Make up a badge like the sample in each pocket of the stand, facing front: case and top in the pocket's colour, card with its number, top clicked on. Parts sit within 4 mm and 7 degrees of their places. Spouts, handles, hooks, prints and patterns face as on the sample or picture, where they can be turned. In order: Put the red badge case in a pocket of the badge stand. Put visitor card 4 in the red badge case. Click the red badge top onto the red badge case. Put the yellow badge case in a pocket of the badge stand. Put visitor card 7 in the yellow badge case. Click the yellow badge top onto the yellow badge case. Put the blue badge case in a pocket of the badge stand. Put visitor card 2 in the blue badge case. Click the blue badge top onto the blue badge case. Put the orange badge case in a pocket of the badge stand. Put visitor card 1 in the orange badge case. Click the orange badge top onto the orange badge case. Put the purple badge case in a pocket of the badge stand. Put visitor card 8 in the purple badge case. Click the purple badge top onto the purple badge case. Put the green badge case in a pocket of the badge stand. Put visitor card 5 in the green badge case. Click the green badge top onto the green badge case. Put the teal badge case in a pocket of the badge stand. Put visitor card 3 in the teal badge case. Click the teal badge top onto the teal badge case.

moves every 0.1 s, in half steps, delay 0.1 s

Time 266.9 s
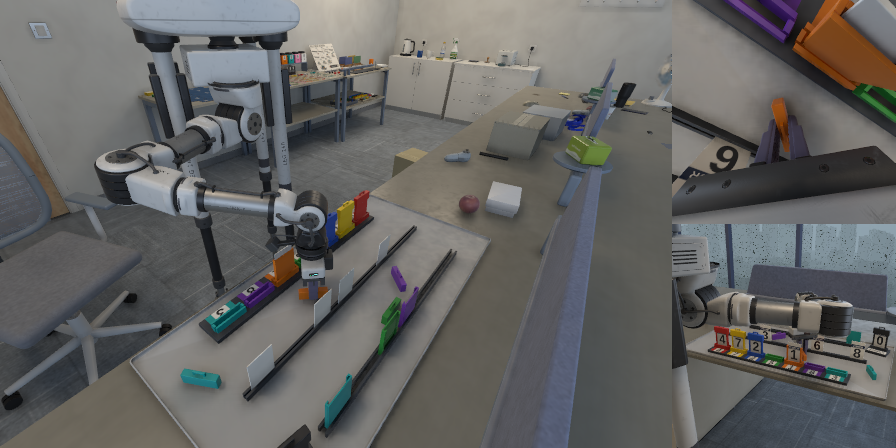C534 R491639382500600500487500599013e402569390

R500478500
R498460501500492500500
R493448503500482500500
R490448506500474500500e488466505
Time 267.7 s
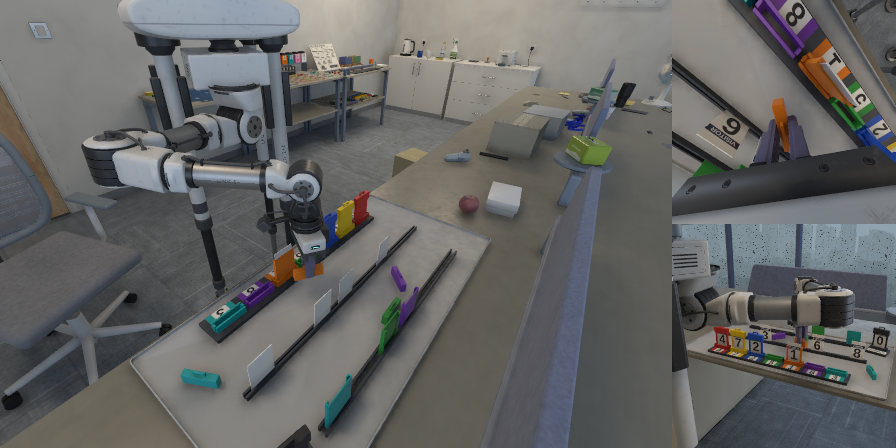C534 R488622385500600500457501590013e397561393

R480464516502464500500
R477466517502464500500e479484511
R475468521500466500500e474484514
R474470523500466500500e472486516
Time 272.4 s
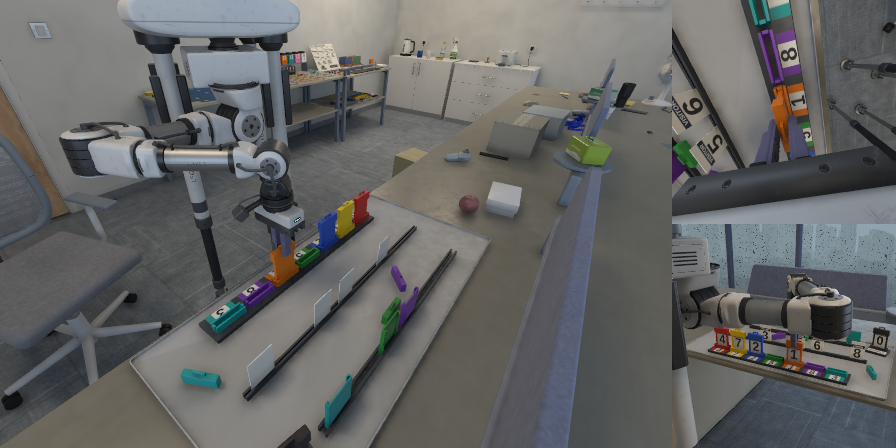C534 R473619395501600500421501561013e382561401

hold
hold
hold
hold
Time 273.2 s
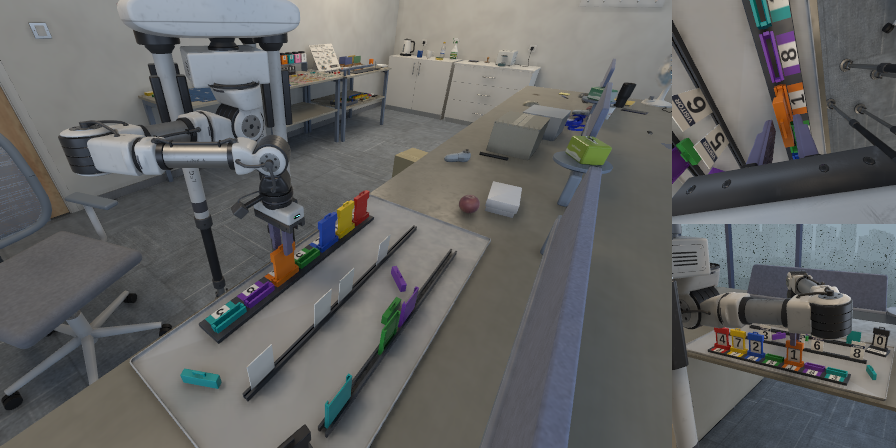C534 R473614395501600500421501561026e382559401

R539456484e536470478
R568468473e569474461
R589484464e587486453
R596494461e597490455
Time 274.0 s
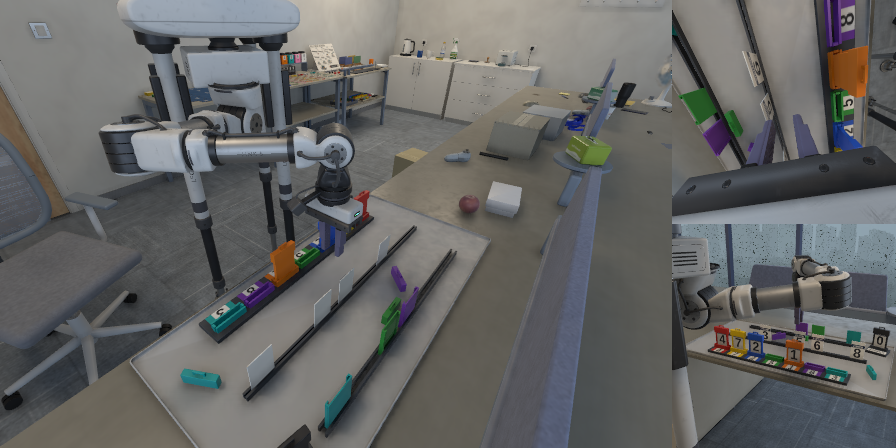C534 R508607381500600501421499561026e418554387

R598516461e600504487
R598518460e598508493
R598524460e597514498
R596526461498500500500
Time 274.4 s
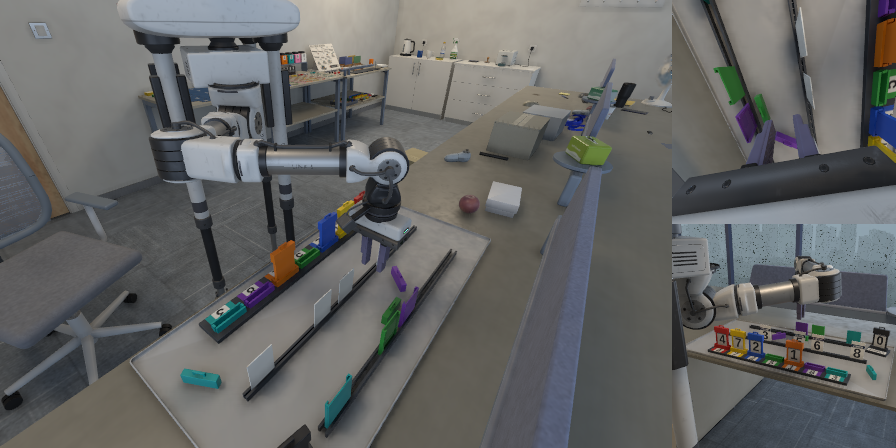C534 R529611373500600501421499561026e440556385

R584530465
R569534471
R541534481
R516528492
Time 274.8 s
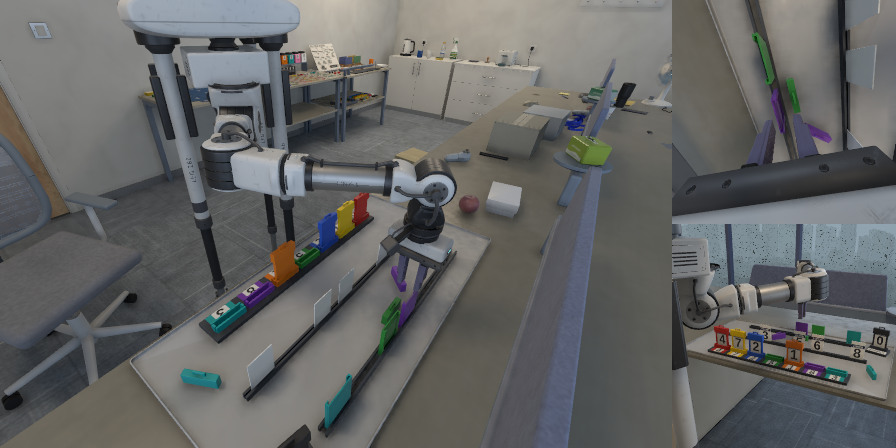C534 R544617367500600501421499561026e456560387

R503516497
hold
hold
hold
hold
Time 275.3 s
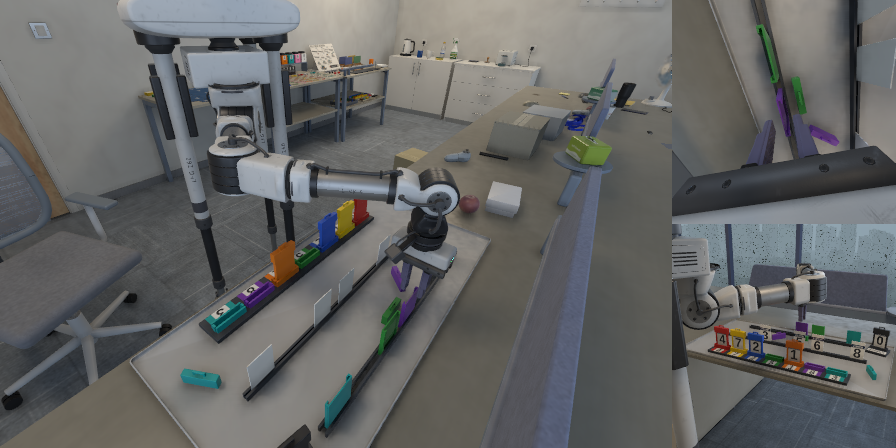C534 R545619367500600500421500561026e456562387

R500508500
R500516498
R500526498e500508500
R500530500e500504500
R500526500e500508500
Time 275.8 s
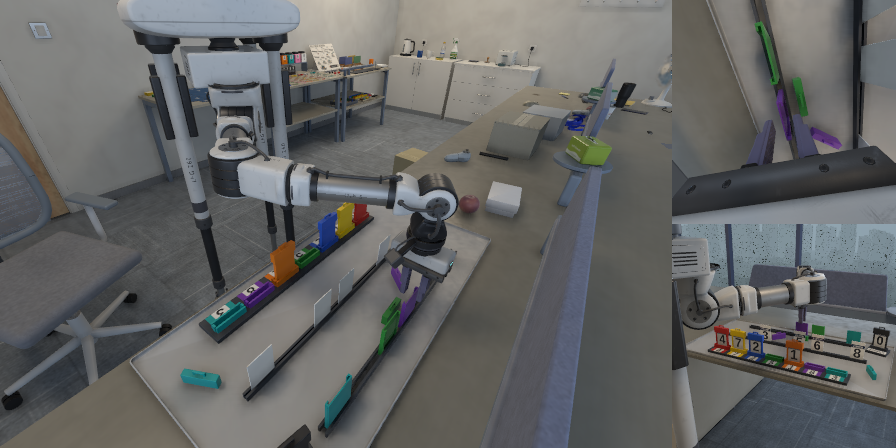C534 R545623367500600500421500561026e457563387

R500520500500500500480
R498512500
R500506500
R500502500
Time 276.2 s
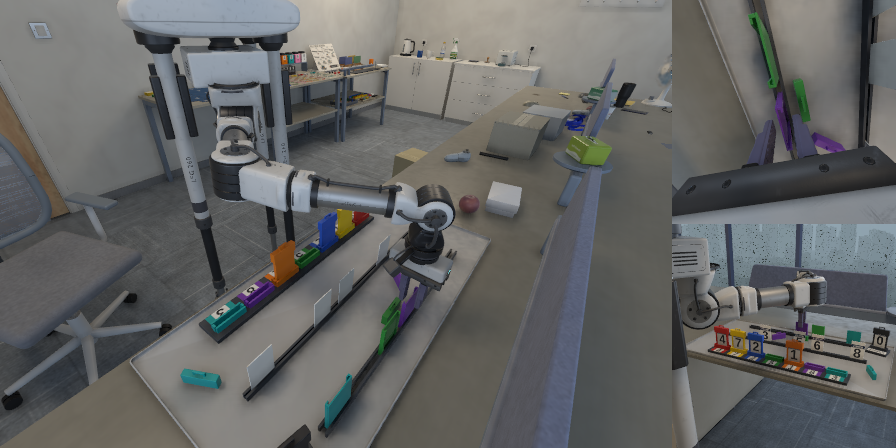C534 R545627367500600500421500561010e457565387

R500502500
hold
R500502500500500500497
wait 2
R500490500
R498476500
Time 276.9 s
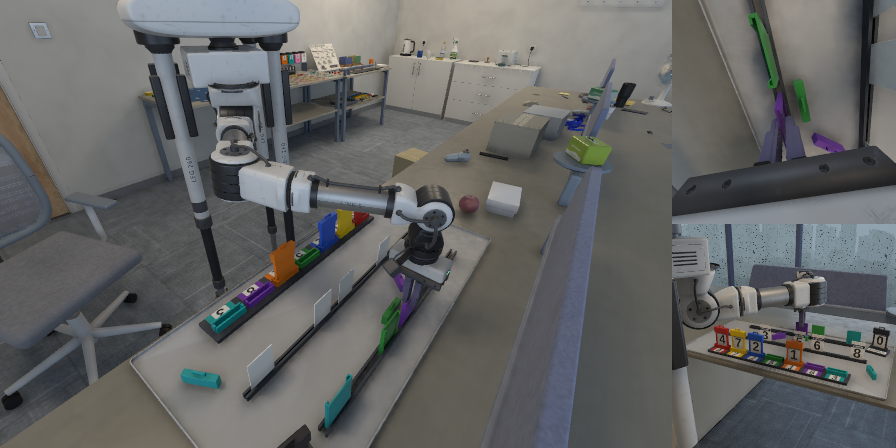C534 R545626367500600500421500561007e456565387

R490456500
R477442501
R452438503e446464493
R425442505e422462492
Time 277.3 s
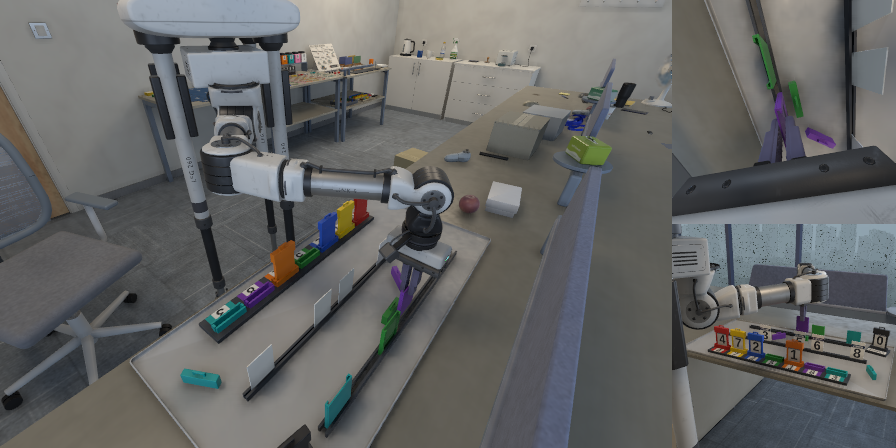C534 R539615367500600500421500561007e450559386

R408450505e405472494
R402458507e404478498
R399466509e403480504
R397472510e397484510
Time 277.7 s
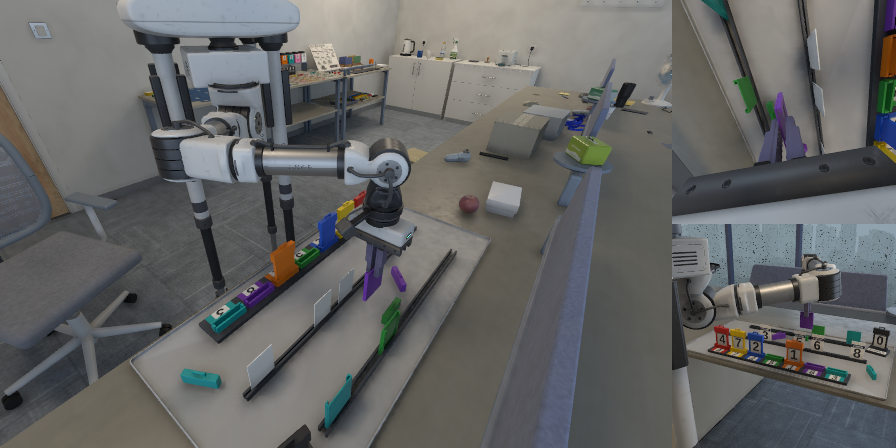C534 R518606368500600500421501561007e429553385

R395476510e395490516
R393482510502500500500e400494522
R392490511e397498529
R394496514e400504534
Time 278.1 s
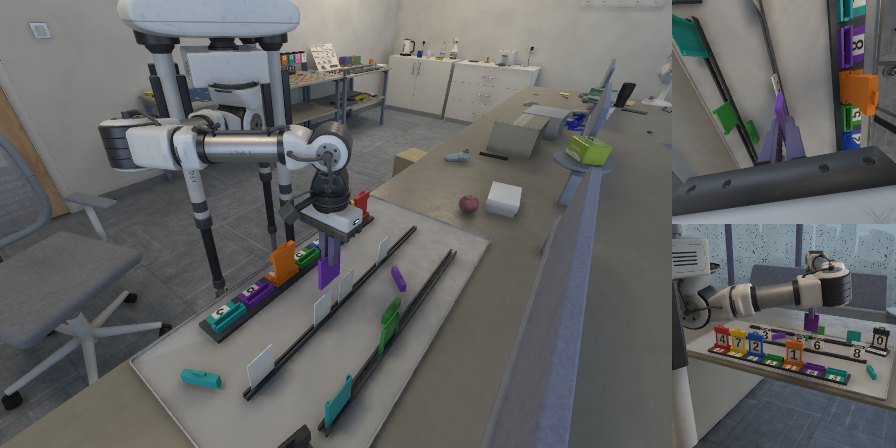C534 R495602371500600500421501561007e407552390

R393504516e404508539
R395514516e405512545
R399526517e408520550
R409540521e418528550
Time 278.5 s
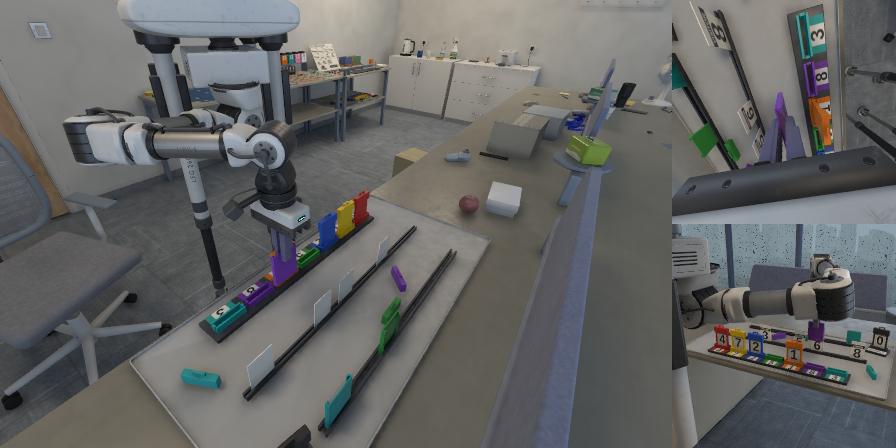C534 R472605374500600500421500561007e386555400

R427550522e436526544
R450554519
R472544512
R490530506
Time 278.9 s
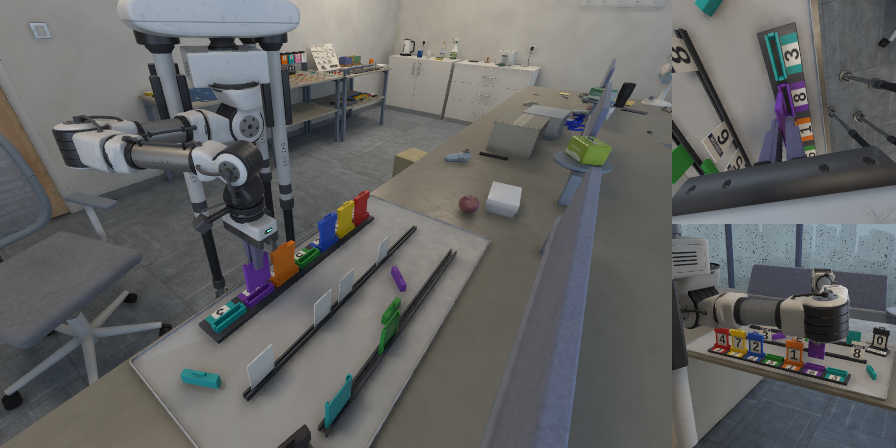C534 R461615378500600500421500561007e375561407

R498516501
hold
hold
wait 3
R500508500
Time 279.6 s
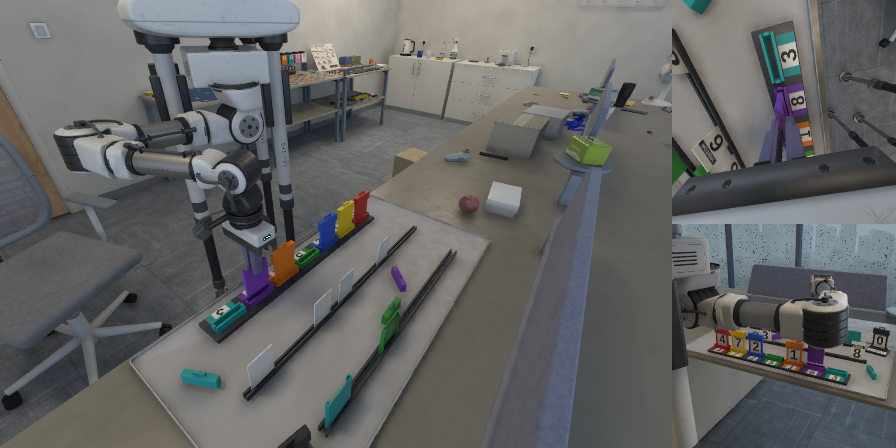C534 R460617378500600500421500561007e375562407

R500516502500500498500
R500522502
R500524500
R502524500
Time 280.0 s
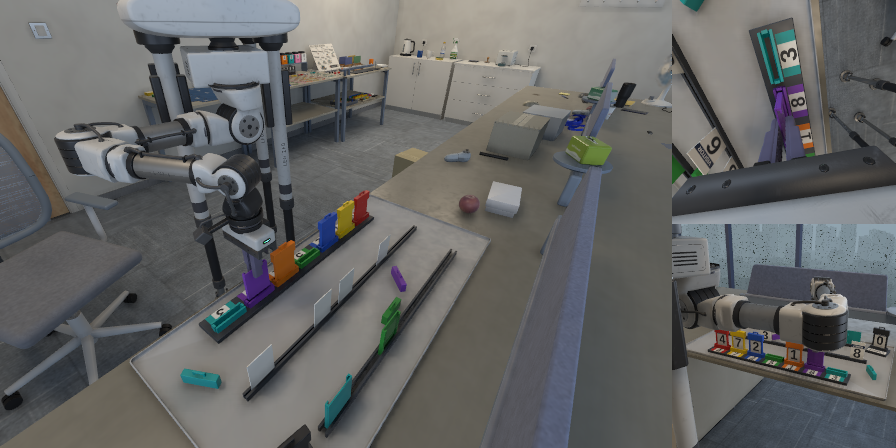C534 R460621378501600500421500561007e374565408

R502520500
R500510500
hold
hold
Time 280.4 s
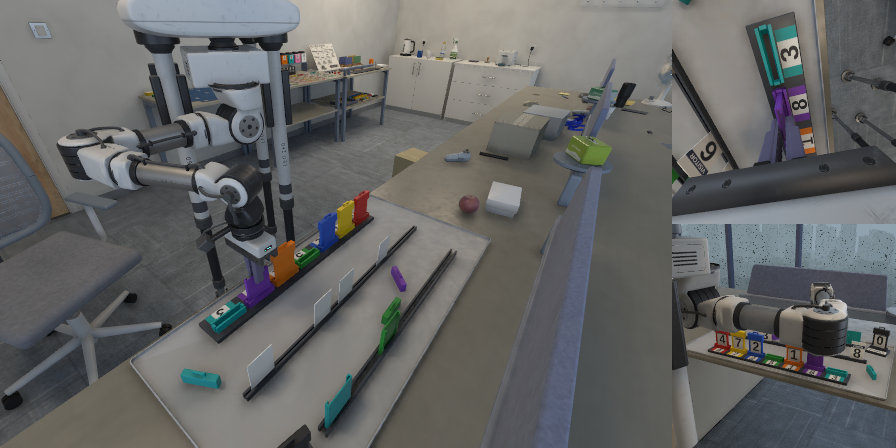C534 R460624378501600500421501561007e374566408

R500502500500500500519
hold
hold
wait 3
R500494500
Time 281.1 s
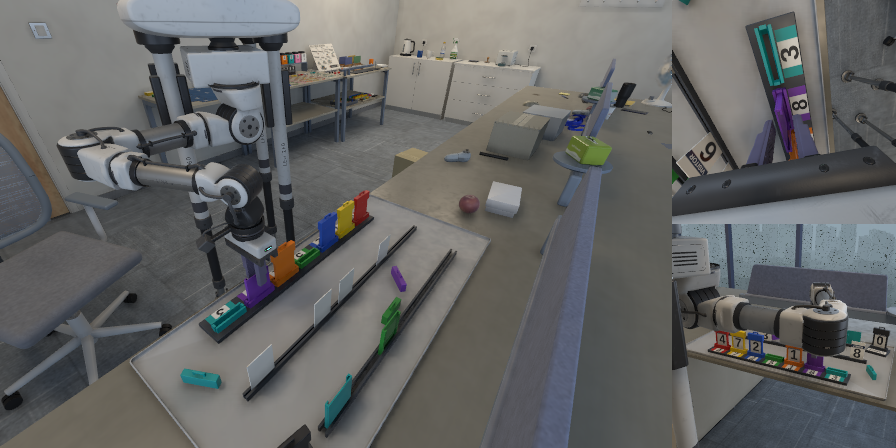C534 R460624378501600500421500561026e374566408

R500482500
R500468492e502478499
R505456479e508470494
R511458453e525472481
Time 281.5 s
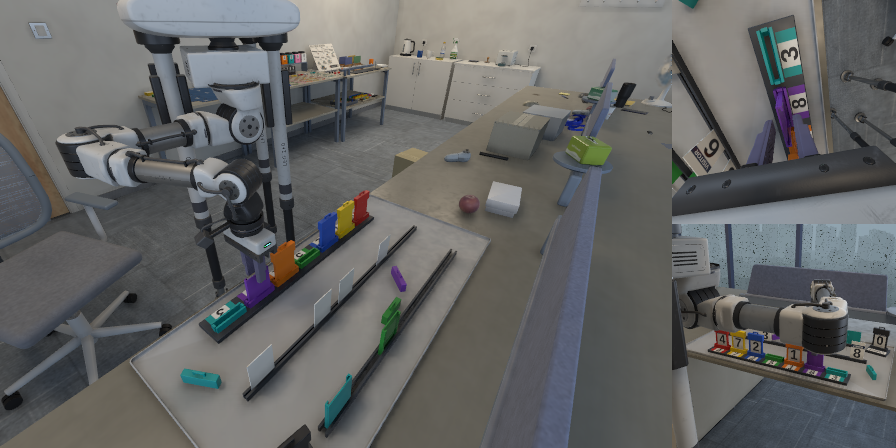C534 R460619377501600500421501561026e375562407

R518468422
R524480401
R525490395500500502500
R525494393e565494458
